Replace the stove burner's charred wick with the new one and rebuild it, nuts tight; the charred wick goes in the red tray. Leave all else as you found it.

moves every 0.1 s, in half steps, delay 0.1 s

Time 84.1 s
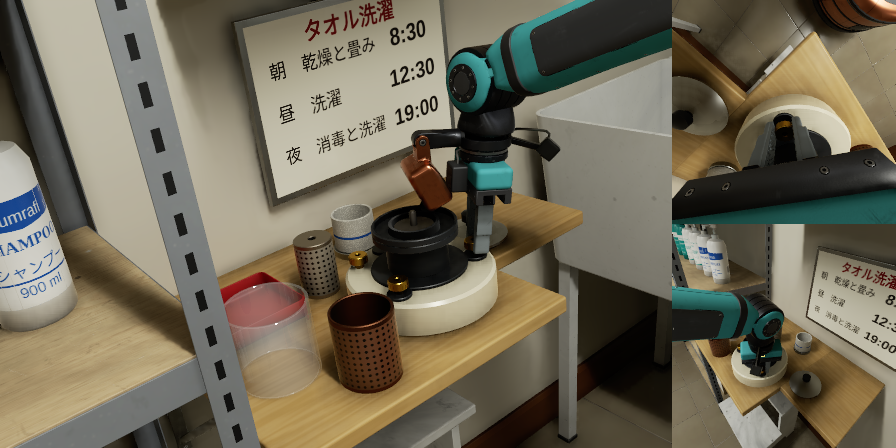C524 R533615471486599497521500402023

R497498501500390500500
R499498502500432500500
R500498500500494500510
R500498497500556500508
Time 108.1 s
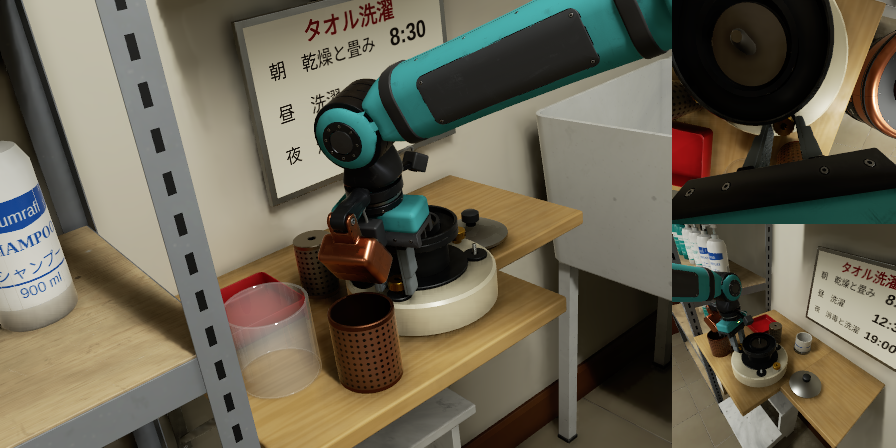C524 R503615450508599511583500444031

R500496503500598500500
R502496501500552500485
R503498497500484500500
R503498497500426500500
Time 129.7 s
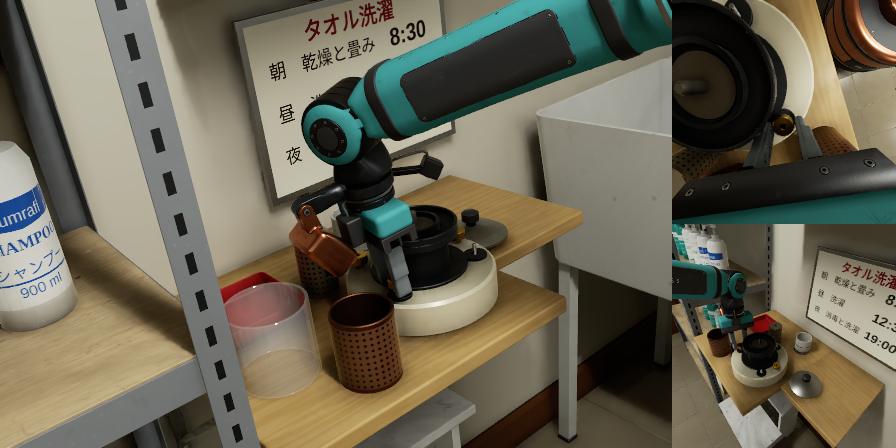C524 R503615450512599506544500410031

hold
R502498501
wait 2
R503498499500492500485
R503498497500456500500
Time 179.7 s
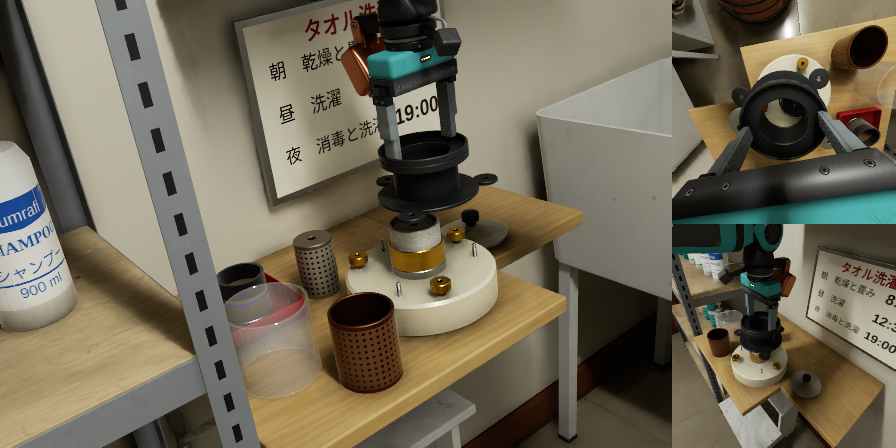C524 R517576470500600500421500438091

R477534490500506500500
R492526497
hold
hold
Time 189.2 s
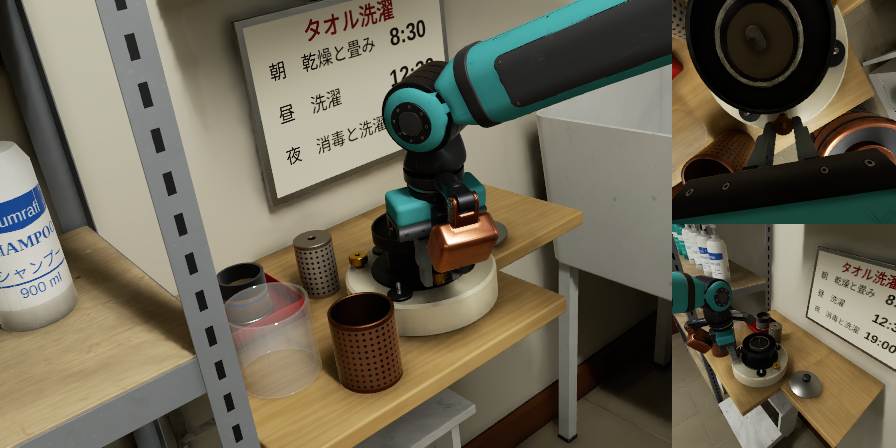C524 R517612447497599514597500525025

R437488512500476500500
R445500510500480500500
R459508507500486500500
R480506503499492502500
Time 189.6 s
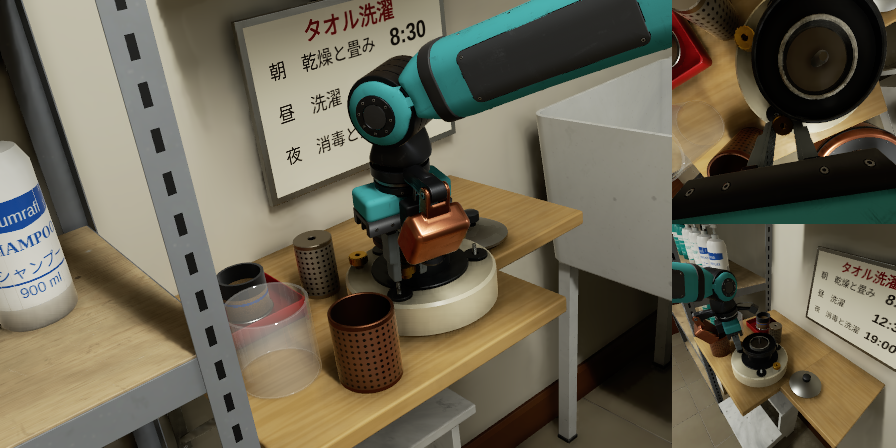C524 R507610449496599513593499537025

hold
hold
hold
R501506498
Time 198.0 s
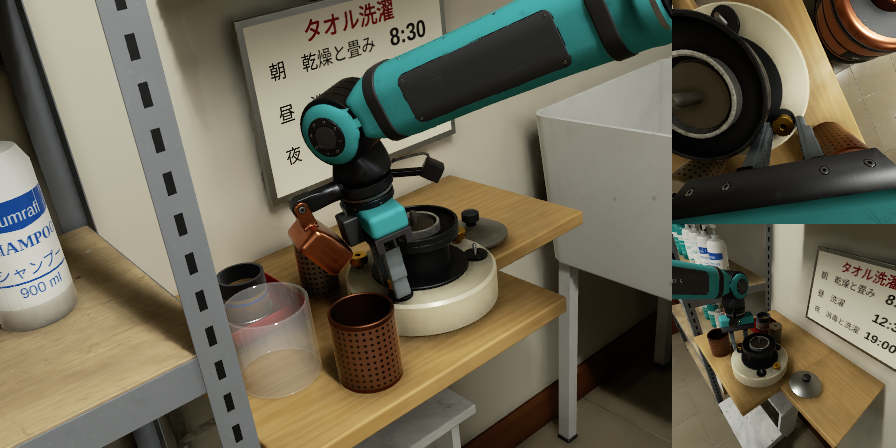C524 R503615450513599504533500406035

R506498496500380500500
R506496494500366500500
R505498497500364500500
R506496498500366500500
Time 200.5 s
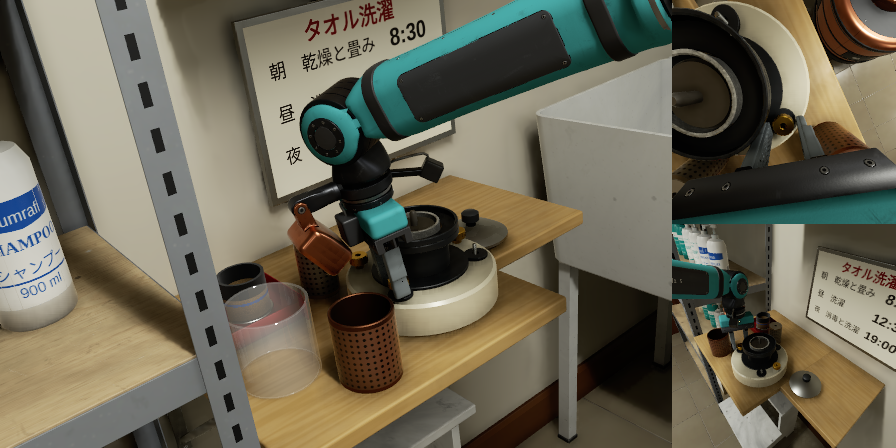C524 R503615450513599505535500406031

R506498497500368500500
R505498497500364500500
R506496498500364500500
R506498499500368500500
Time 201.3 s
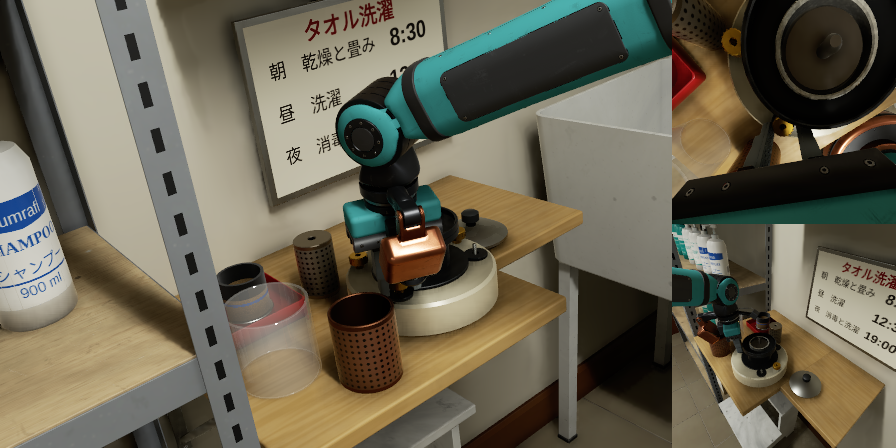C524 R505615450497599513596500527031

R498496499500550500500
R498496499500596500500
R496496499500620500500
R496496499500630500500
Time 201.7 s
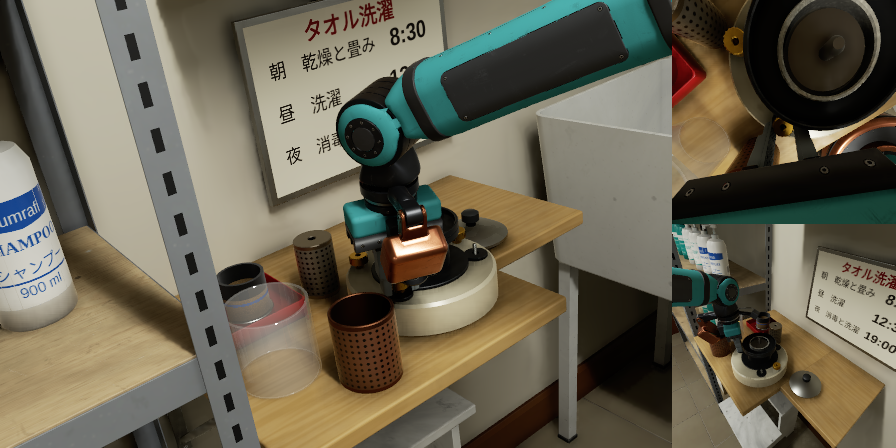C524 R504615450499599513599500513025

R496496500500636500500
R496496501500638500500
R497496504503640501500
R498496504503628500500
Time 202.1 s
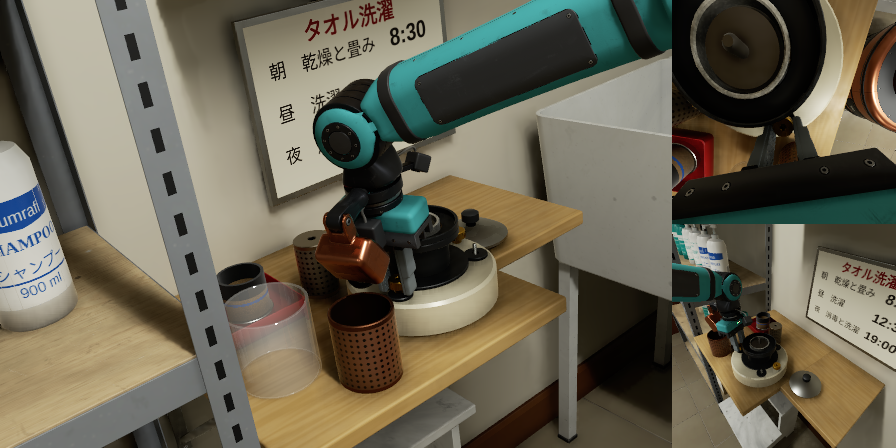C524 R504615450509599510579499439025

R499496502502590501500
R499496502502536501510
R500496500502466501506
R501498498502410501500
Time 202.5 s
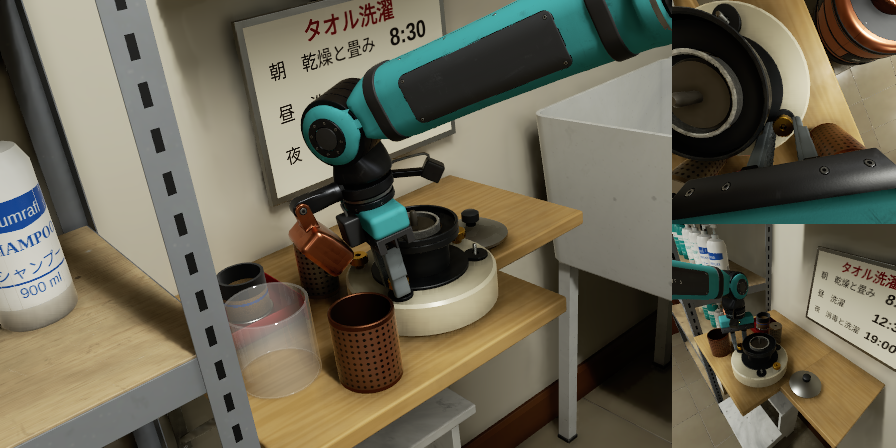C524 R504615450513599504534499406025

R504498495500376500500
R506498494500366500500
R506498497500364500500
R506498498500366500500
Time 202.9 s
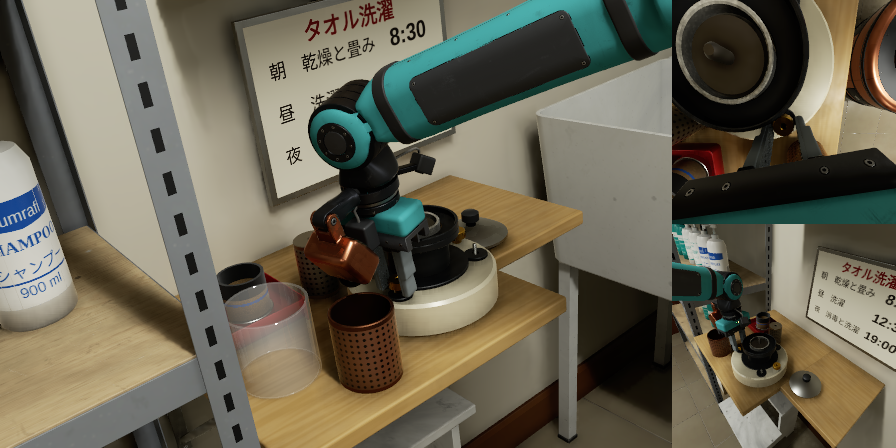C524 R504615450510599510575500434031

R506498499500368500500
R506496501500374500500
R506496500500408500500
R504498501500452500485
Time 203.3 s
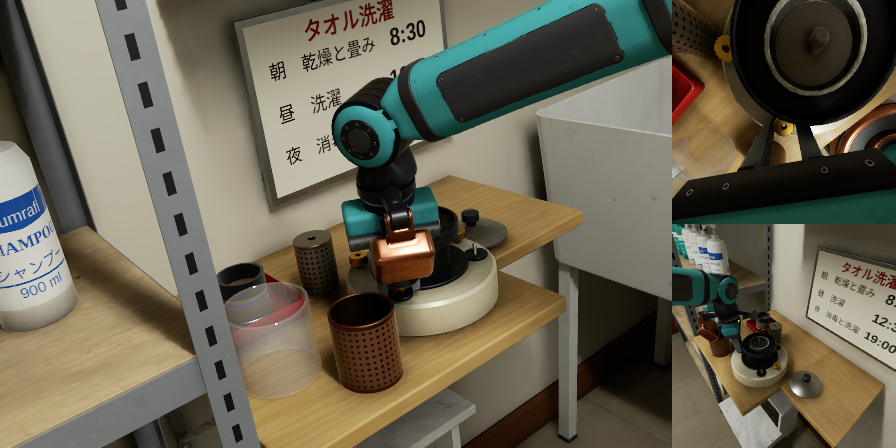C524 R504615450498599514598500518031

R501498498500516500500
R499498497500570500500
R498498499500608500500
R496498499500626500500
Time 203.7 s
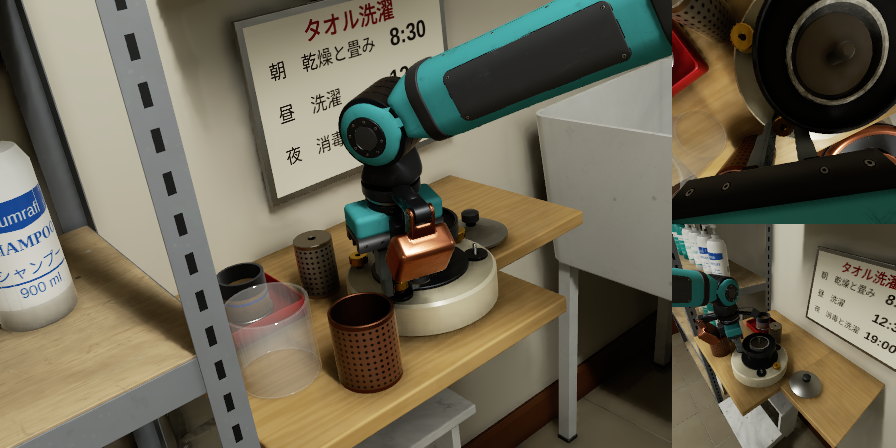C524 R505615450497599513597500523025

R496498500500632500500
R496498501500636500500
R496498501501638502500
R498498504501640502500
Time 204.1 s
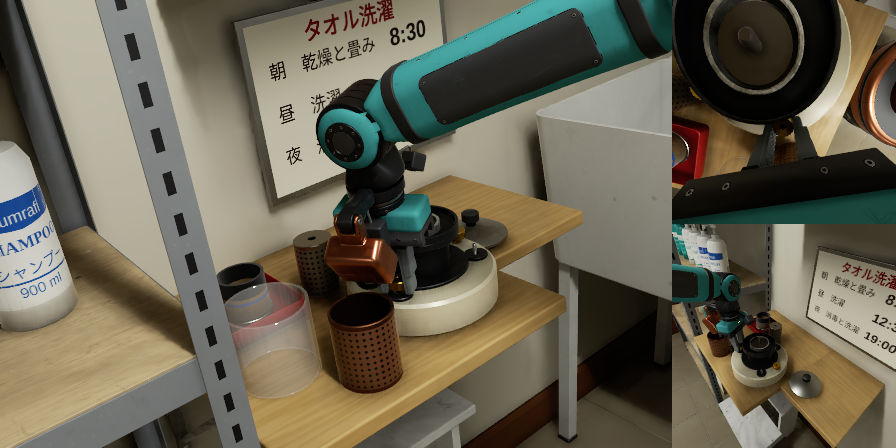C524 R504615450506599512591499458024

R497498503501616501500
R499496502502572501500
R500498500502506501510
R501498498502440501506
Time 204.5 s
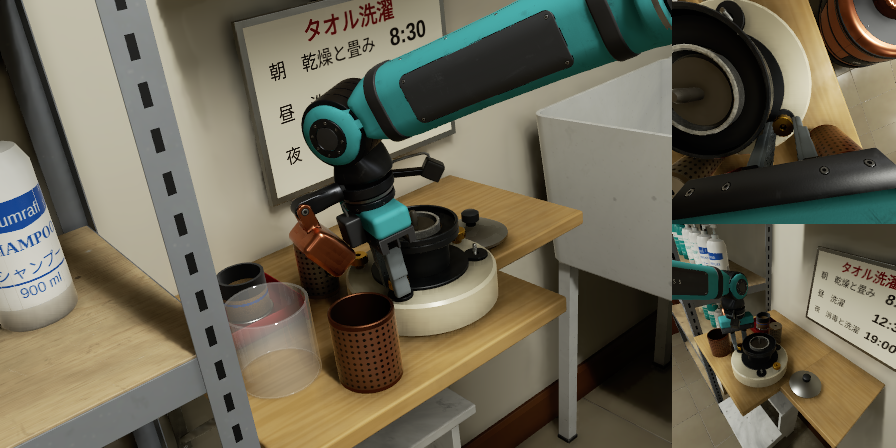C524 R504615450513599504534499406024

R501498496502394501500
R504498496500370500500
R507498498500364500500
R507496499500364500500
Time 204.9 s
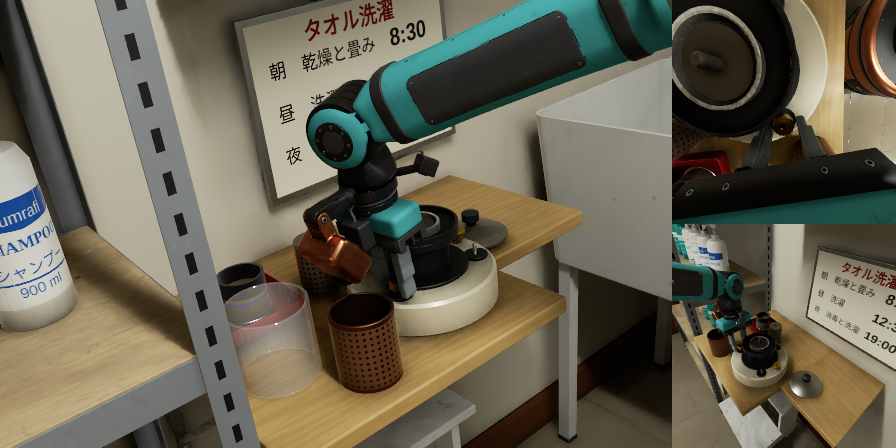C524 R504616450509599510574500433034

R506498499500368500500
R506496500500370500500
R506496499500386500500
R504498500500424500500
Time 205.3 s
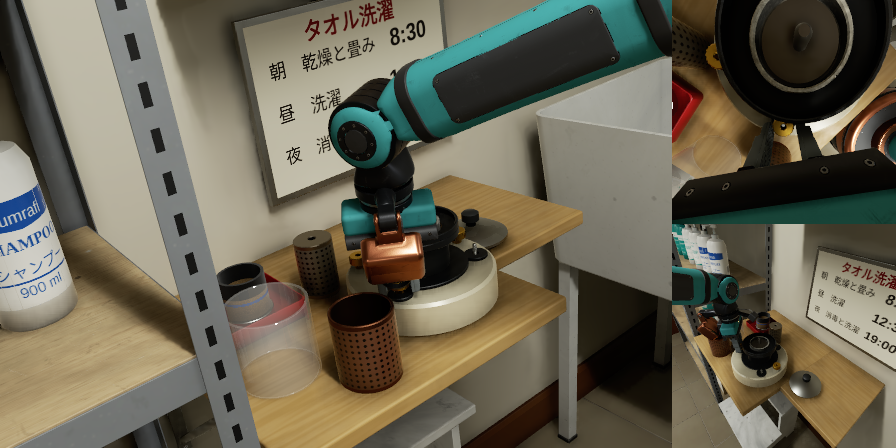C524 R504615450501599514600500497030

R502498500502476500485
R500498500500538500500
R499496497500588500500
R498496499500616500500
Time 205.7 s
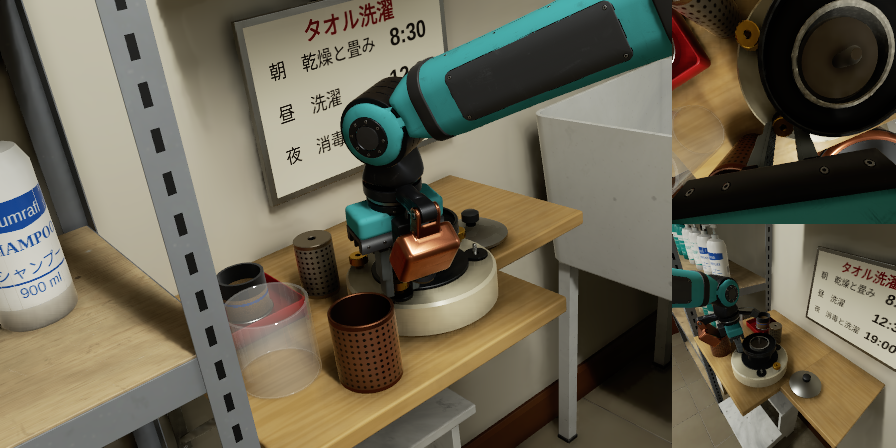C524 R505615450496599513595500531024

R496496499500628500500
R496496500500634500500
R496496501500638502500
R496496502501640502500
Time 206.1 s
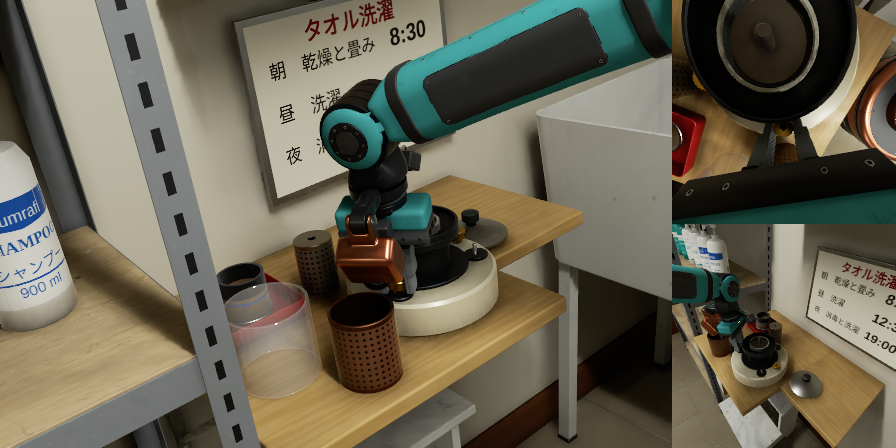C524 R504615450506599512592499460024

R497496502503634500500
R497496503501598501500
R499496502502548501510
R500496500502478501507
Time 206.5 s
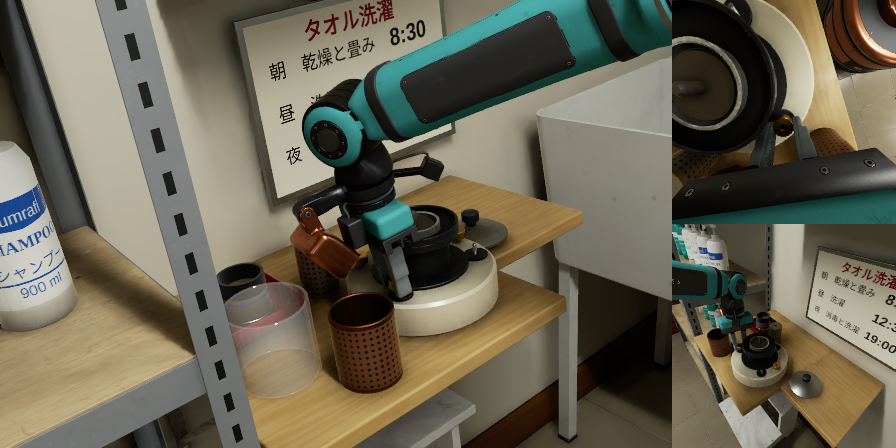C524 R504615450513599506544499410024

R503498497502418501500
R504498495500380500500
R505498496500366500500
R505498497500364500500
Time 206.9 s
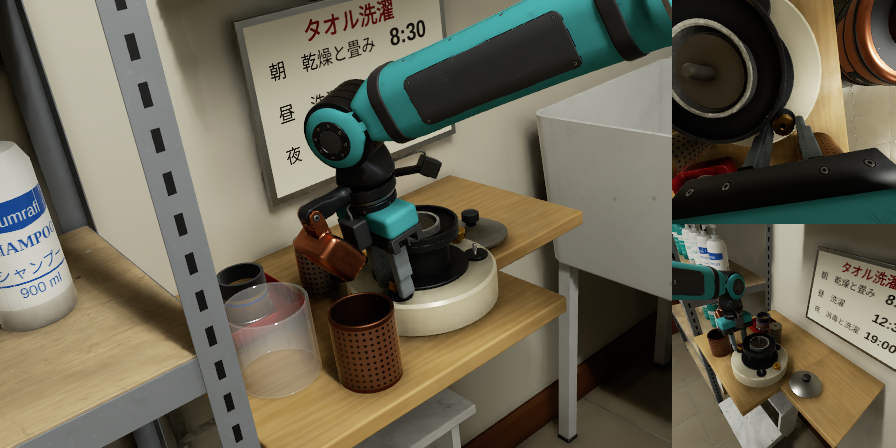C524 R504615450511599509566500425031

R506498498500366500500
R506498499500370500500
R506496500500372500500
R506498500500400500500
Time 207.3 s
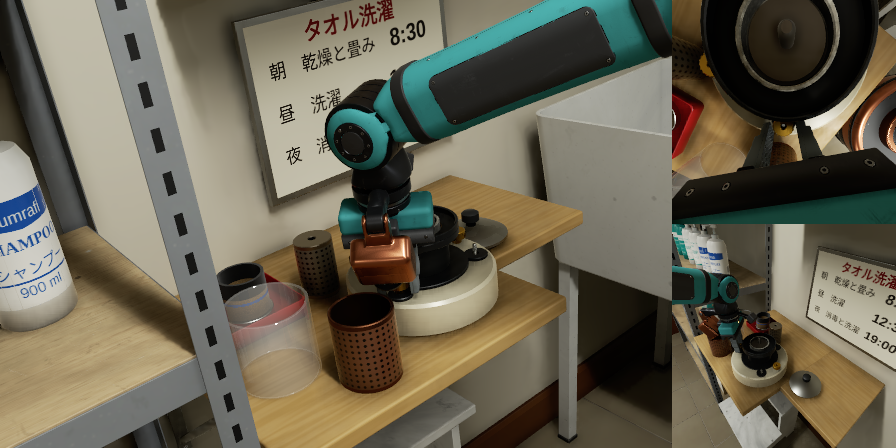C524 R504615450501599514600500495031

R504498501500440500500
hold
hold
hold
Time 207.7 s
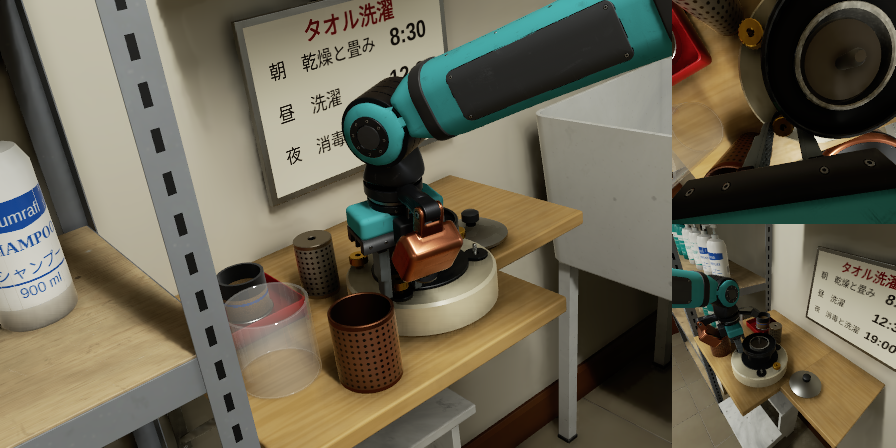C524 R505616450495599513592500539031

hold
R501496498500542500485
R499498497500584500500
R498498499500616500500
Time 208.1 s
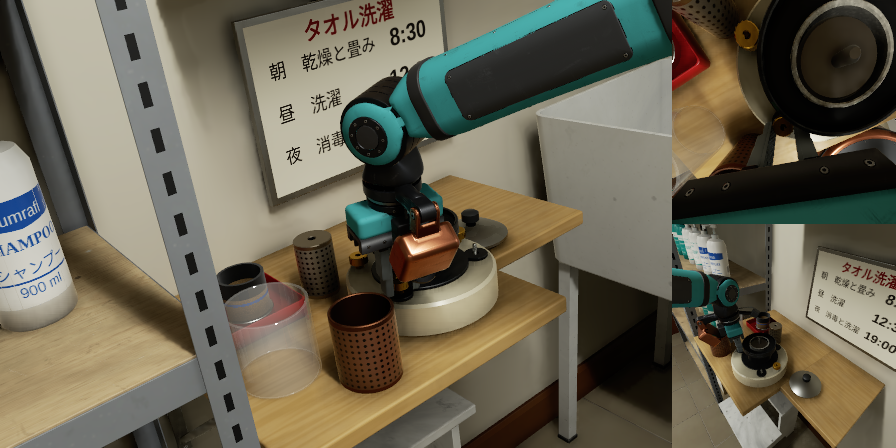C524 R505615450497599513596500528025

R496498499500628500500
R496498500500634500500
R496498501500636500500
R496498501501638502500
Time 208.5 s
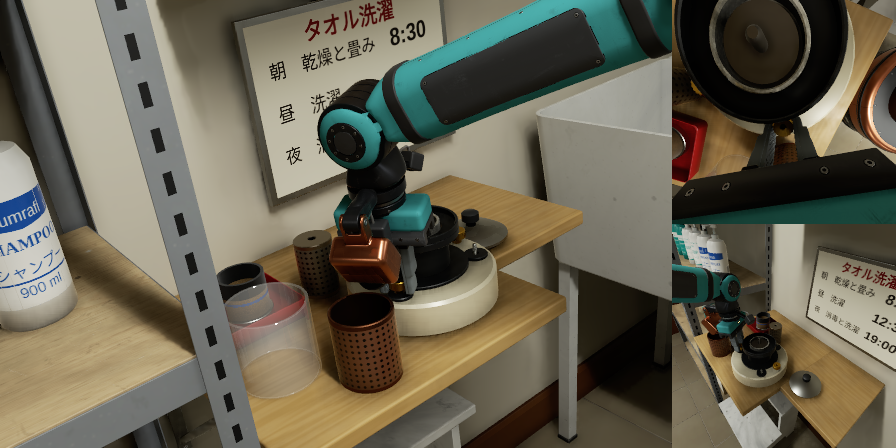C524 R504615450507599512589499454024

R498498504501638502500
R497498503501606501500
R499498502502560501510
R500498500502490501507
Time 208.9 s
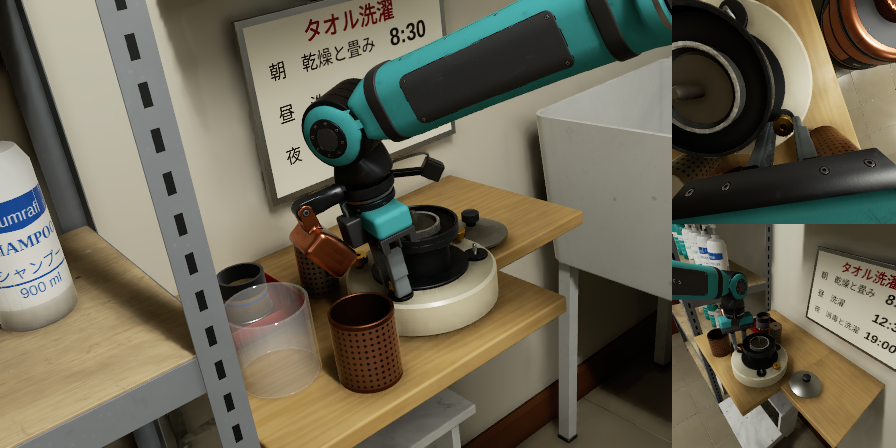C524 R504615450513599505540499408024

R503498499502428501500
R503498497502386501500
R505498496500368500500
R505498497500364500500
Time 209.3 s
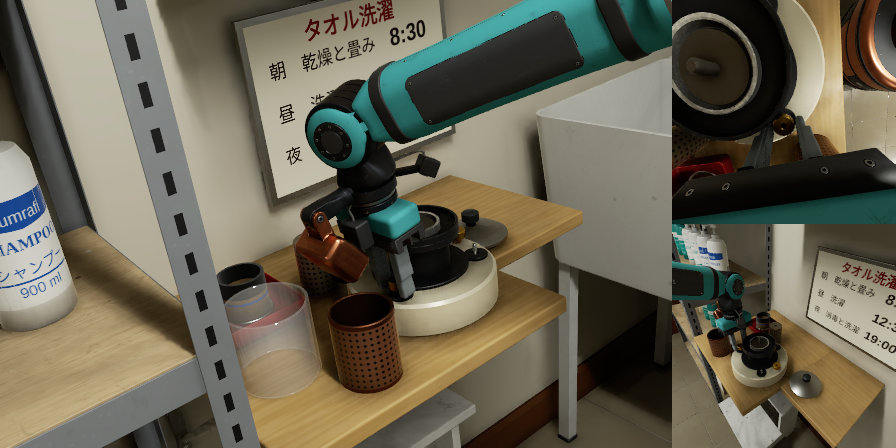C524 R503616450510599510570500429031

R506496498500366500500
R506498499500368500500
R506496500500372500500
R506498499500392500500
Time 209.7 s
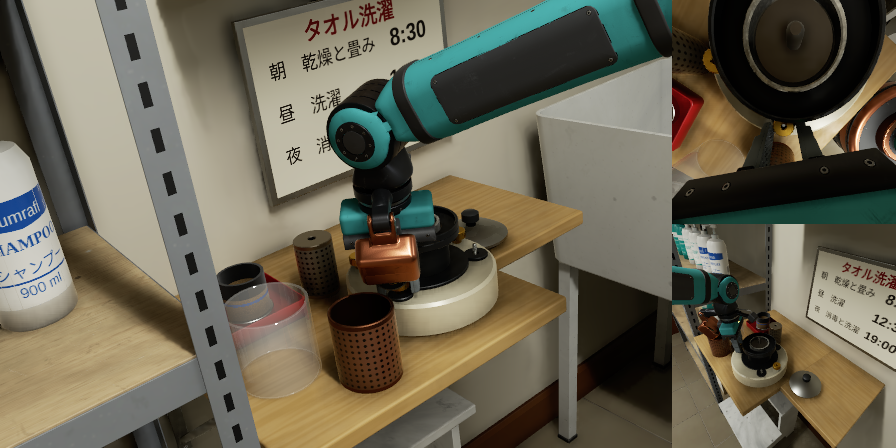C524 R504615450500599514600500501031

R504498500500432500500
R502498501500488500485
R501496498500550500500
R499496497500594500500
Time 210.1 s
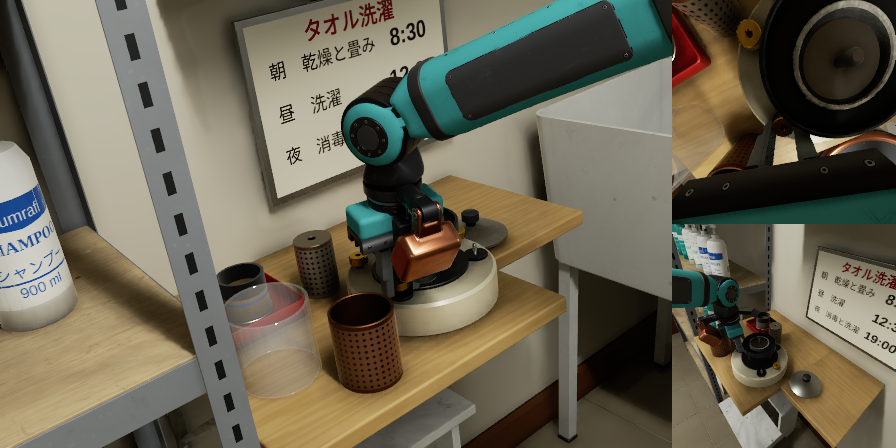C524 R505616450496599513594500533024

R496496499500620500500
R496496499500630500500
R496496500500636500490
R496496501501638502500
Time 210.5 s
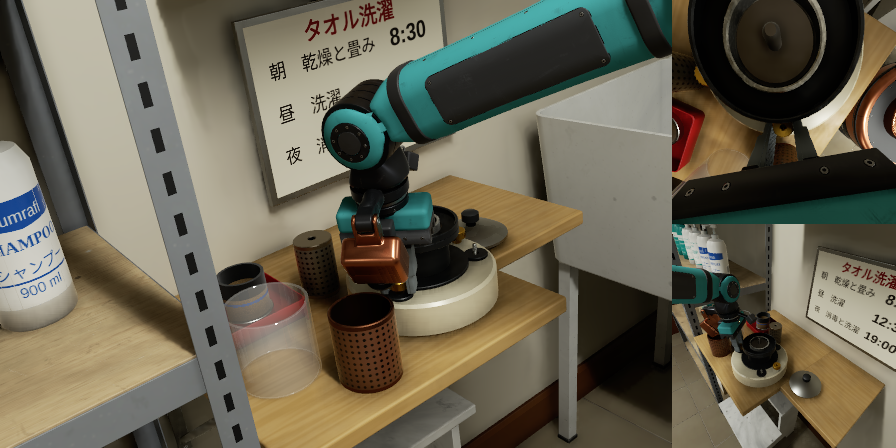C524 R504616450505599513594499465024

R496496502501638502500
R497496502503628500500
R497496503502588501500
R499496502502536501510
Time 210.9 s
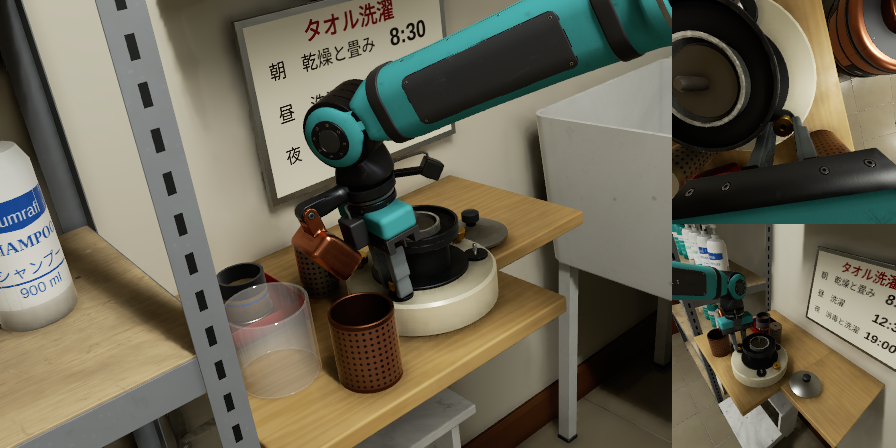C524 R504616450513599505542499409024

R500496500502466501507
R501498498502410501500
R504498495500376500500
R506498494500366500500
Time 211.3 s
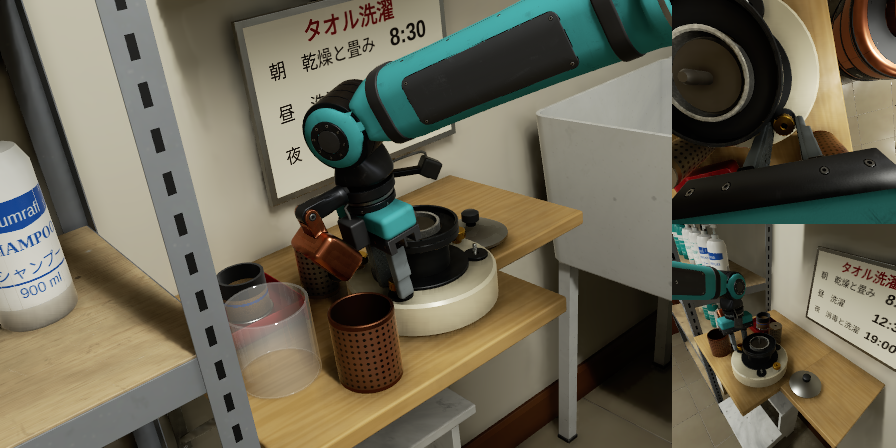C524 R503616450511599509561500421031

R506498497500364500500
R506498498500366500500
R506498499500370500500
R506496501500374500500
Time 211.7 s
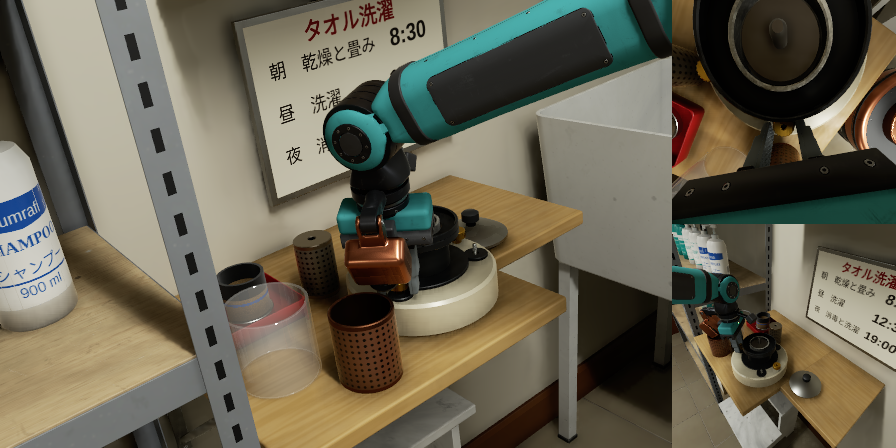C524 R504616450502599514599500489031

R506498500500408500500
R504498501500450500485
R501496498500516500500
R499496497500570500500
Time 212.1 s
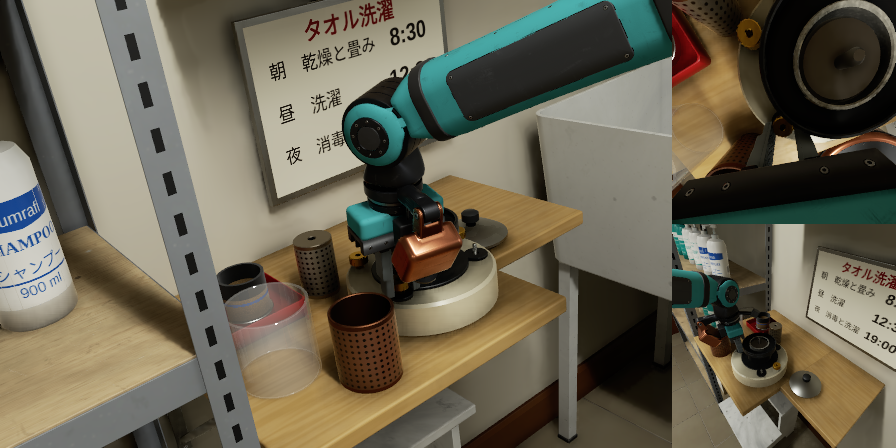C524 R505616450495599513593500537026

R498496499500608500500
R496496499500626500500
R496496500500632500491
R496496501500636500500
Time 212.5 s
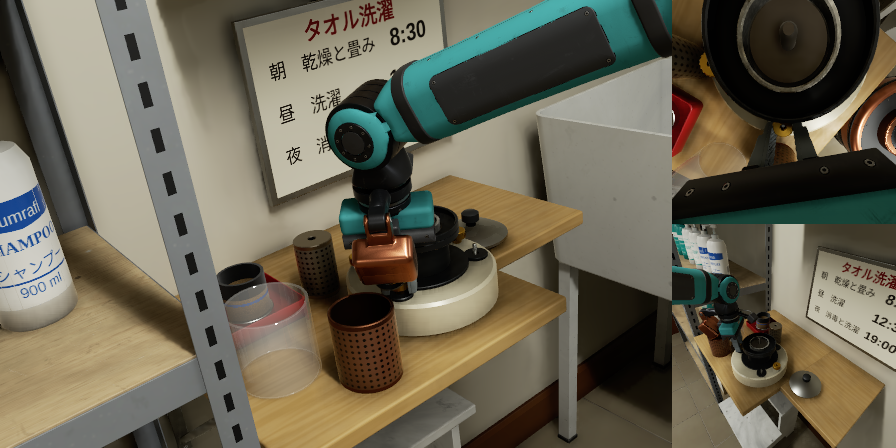C524 R504616450504599513597499477023

R496496501501638502500
R497496502501640502500
R497496503501616501500
R499496502502572501500
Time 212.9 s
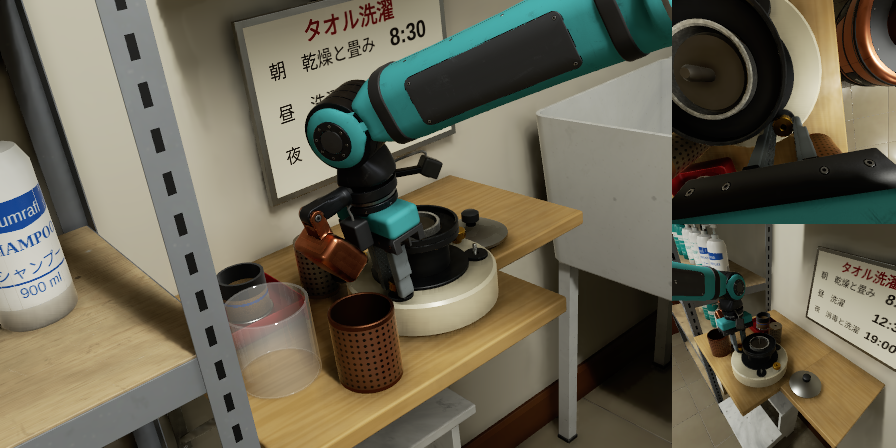C524 R504616450512599506550499413023

R500496500502506501510
R501496498502440501508
R501498496502394501500
R504498496500370500500
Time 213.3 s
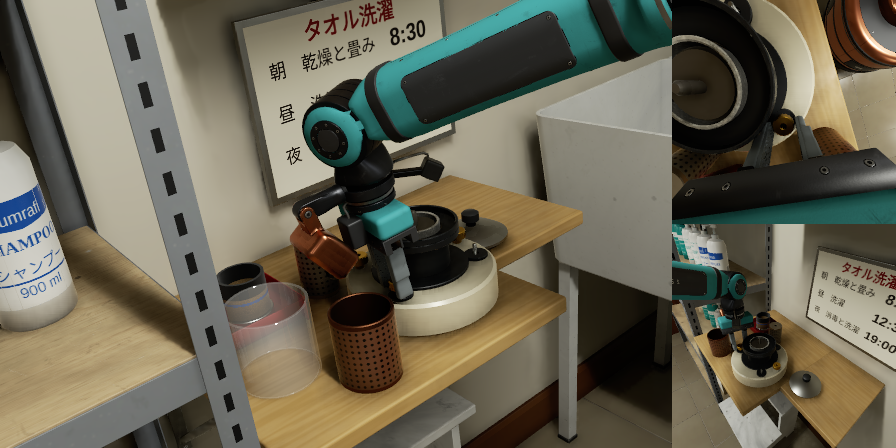C524 R503615450512599506544500410031

R505498496500364500500
R504496499500364500500
R506498499500368500500
R506498500500370500500
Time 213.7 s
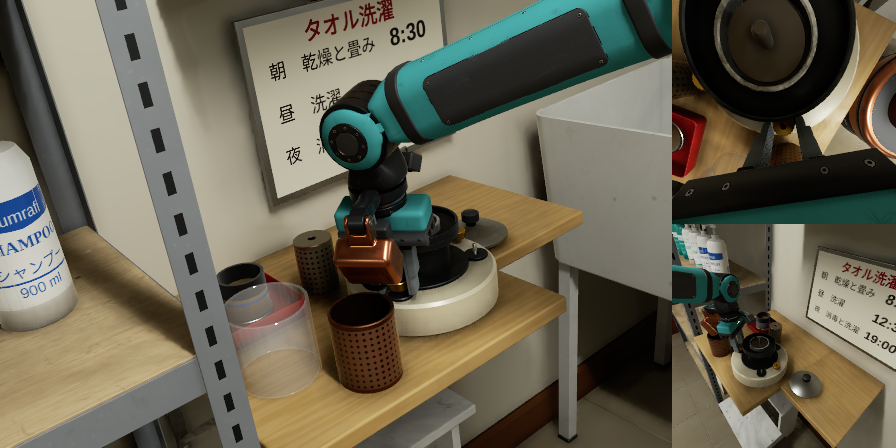C524 R504616450503599513597500478031

R506498501500386500500
R504498500500424500500
hold
hold
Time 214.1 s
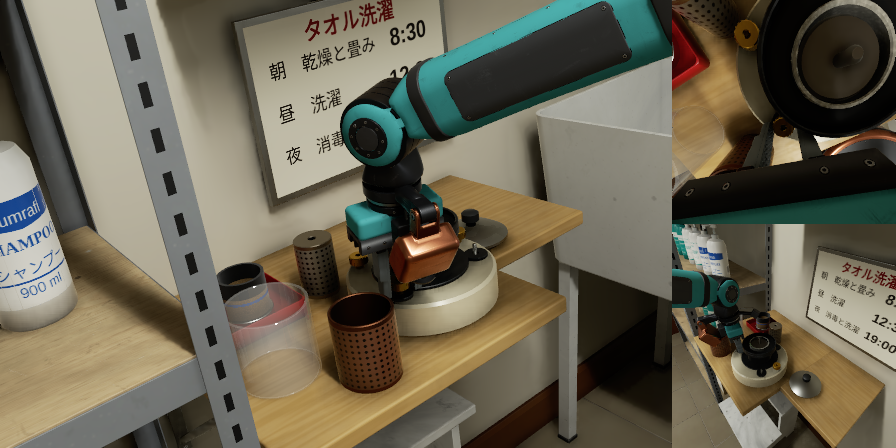C524 R505616450495599513593500537031

hold
hold
R501498498500542500485
R500498500500584500500
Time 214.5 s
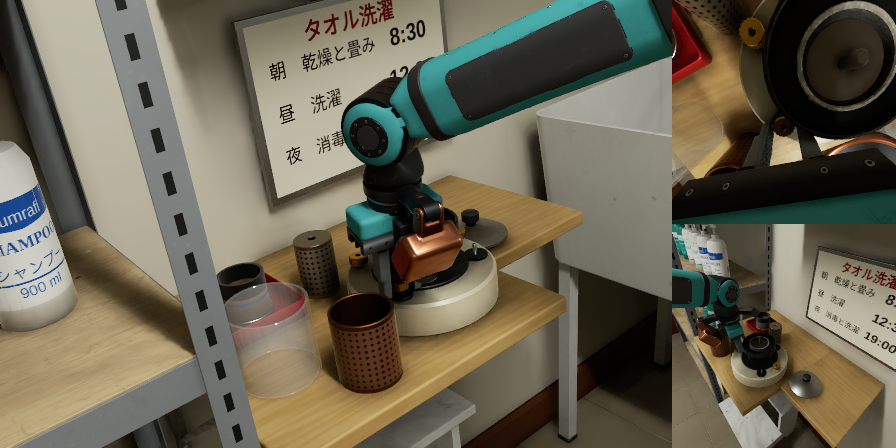C524 R505616450495599513593500538031

R498498499500616500500
R496498499502626500500
R496498500502632500500
R496498503500636500492
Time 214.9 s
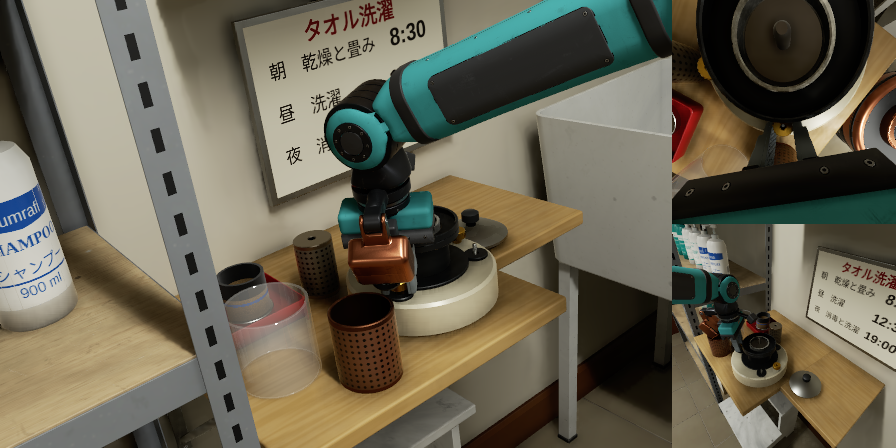C524 R504616450504599513596499473023

R497498503501638502500
R498498504501638502500
R497498503501606501500
R499498502502560501510
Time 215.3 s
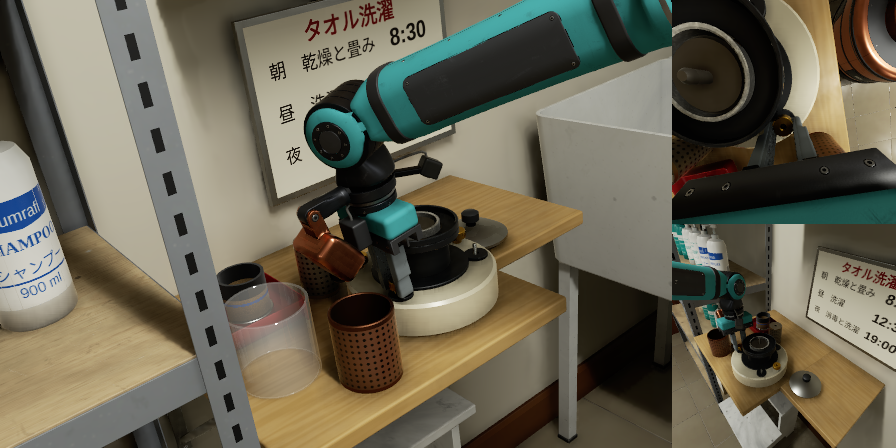C524 R504616450513599506547499412023

R500498500502496501508
R503498499502438501500
R505496498500400500500
R507496499500382500500
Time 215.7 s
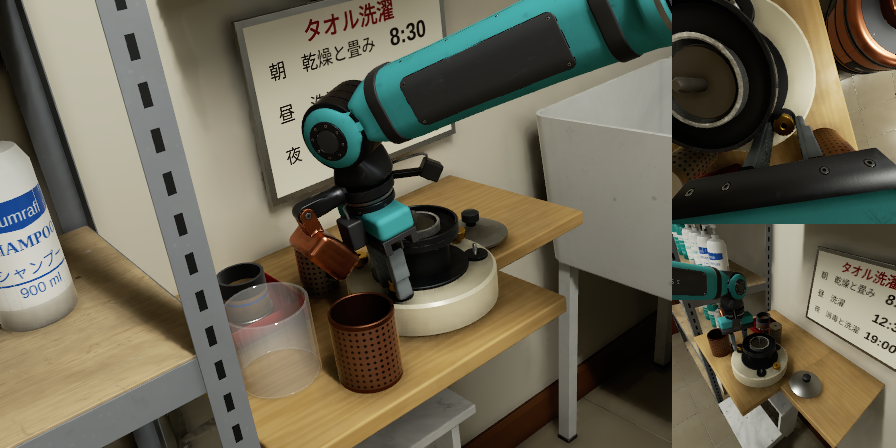C524 R503616450513599506546500411031

R506496502500376500500
R505496506500376500500
R503498505500376500500
R503498503500378500500
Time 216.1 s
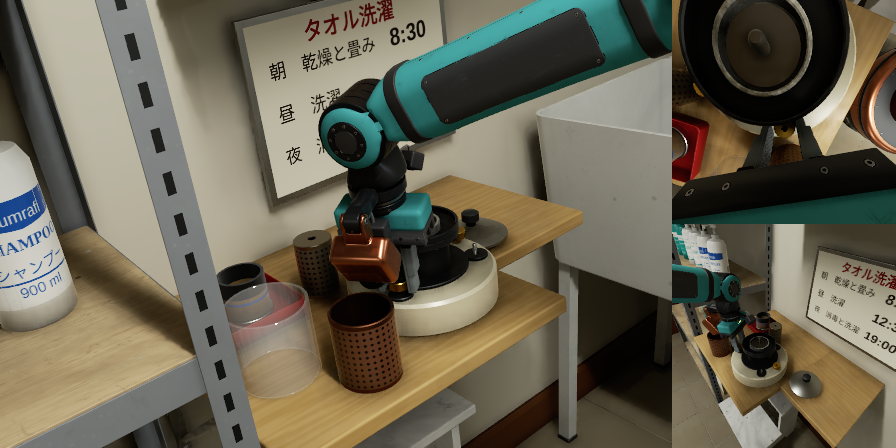C524 R504615451504599513596500472031

R502496500500406500500
R502496500500446500482
R502498500500478500500
hold
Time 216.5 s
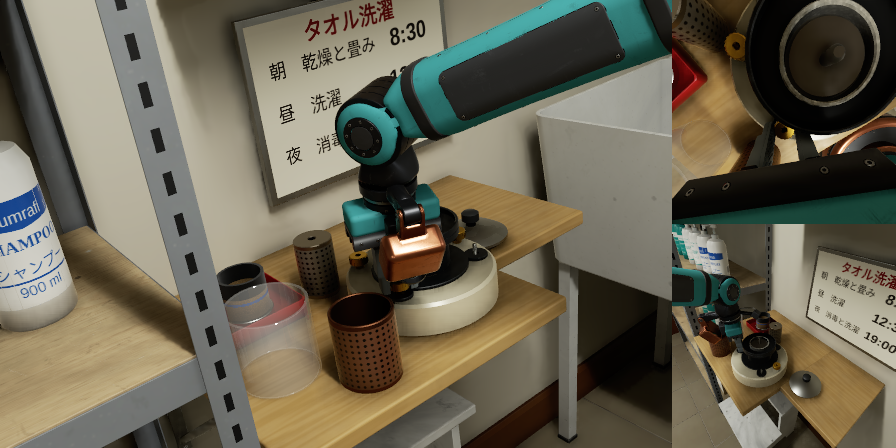C524 R504615451497599513598500522025

hold
hold
hold
R500498498500532500500
R502498499500562500500
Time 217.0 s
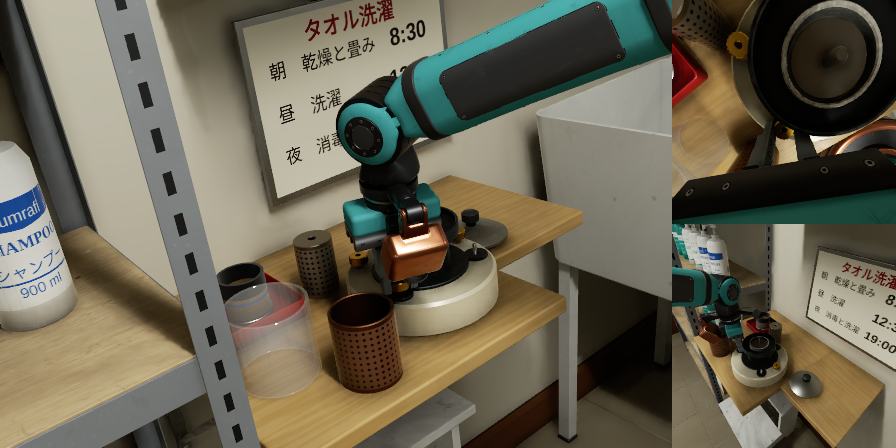C524 R504615451497599513597500523024

R502498498500588500500
R502498500500592502500
R502498500500586502500
R502498500500576502500
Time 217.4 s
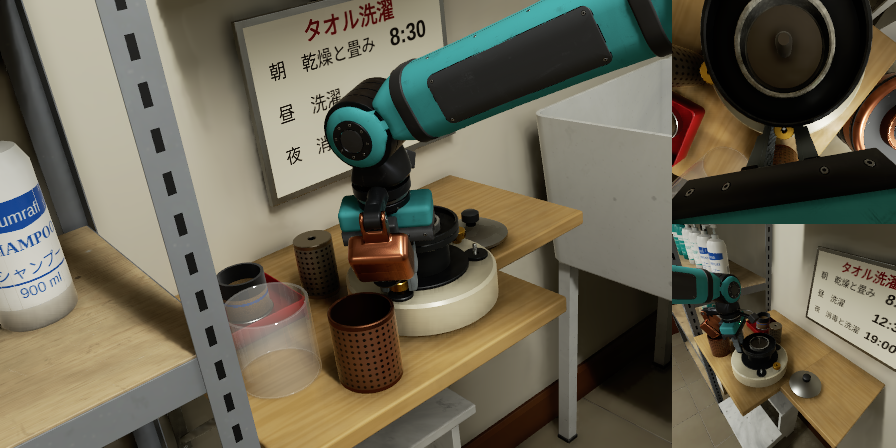C524 R505615451504599513597499476025

R501498497501564502500
R501498497500556500500
R499498498500540500500
hold
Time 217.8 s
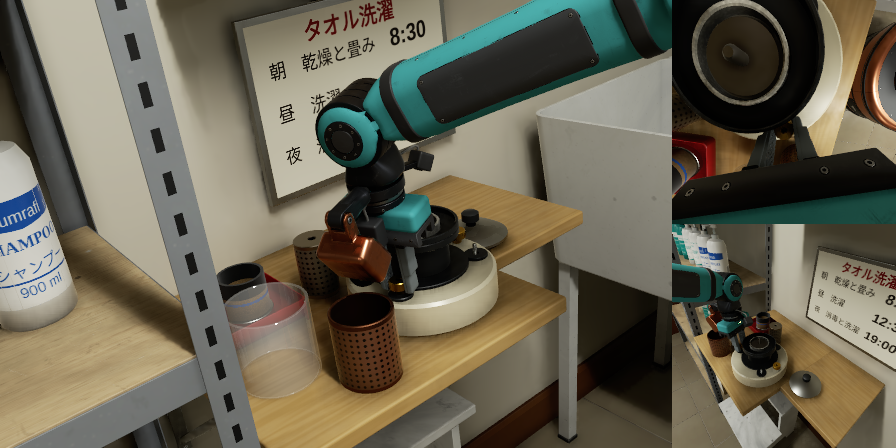C524 R505615451508599511582500443024

hold
hold
hold
R500498500501524502500
R500498500501542502500
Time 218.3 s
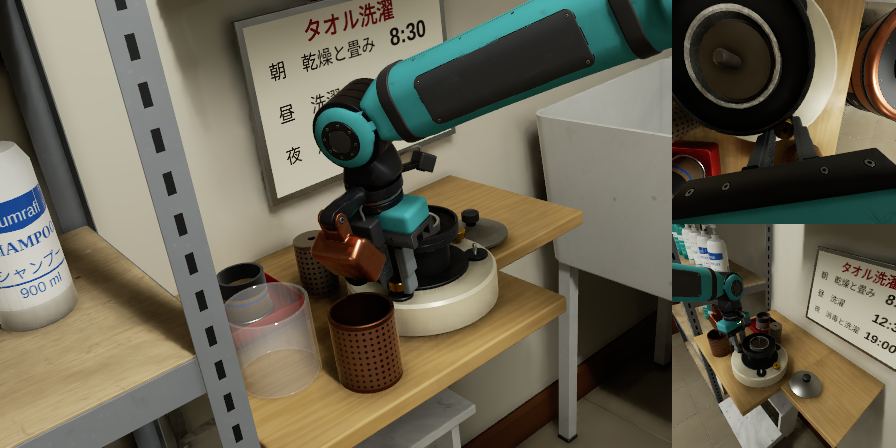C524 R505615451509599511579499439024

R500498500500540500500
hold
hold
R500498500
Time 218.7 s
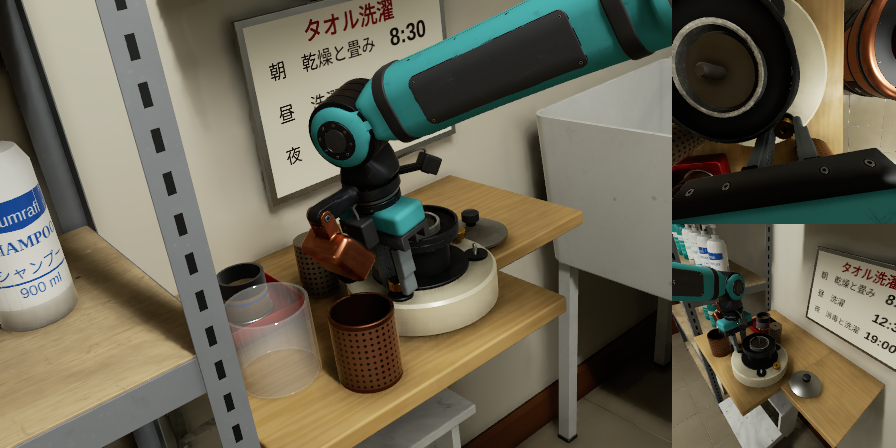C524 R505615451511599509567499426025

hold
hold
R500498500502502501510
R500498500502502501509
hold
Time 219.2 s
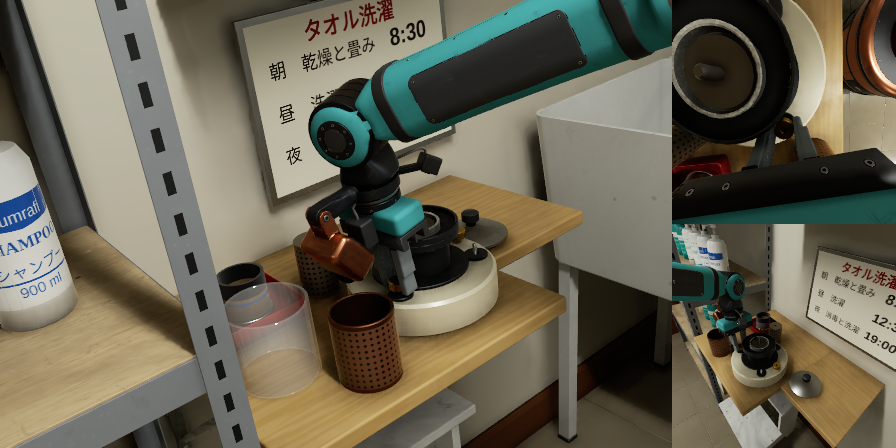C524 R505615451511599509565499424025

hold
R503488500
R503474500
R501448498
